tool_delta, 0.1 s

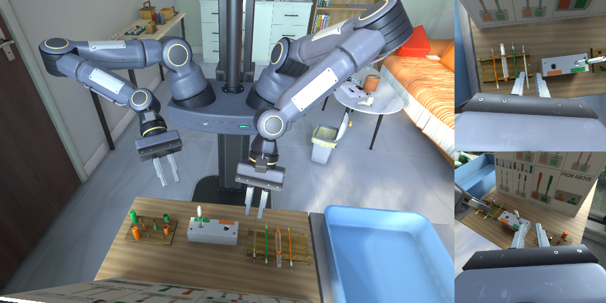R -143 476 482, 36 55 -75, -90 0 -43, 22. L 68 531 428, -13 90 -41, -95 0 31, 22. Base. Camera 1401, 0 62 78, 100 0 0

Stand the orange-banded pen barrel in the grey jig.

R496503492490501506500 L500472500503474492500 B500500500
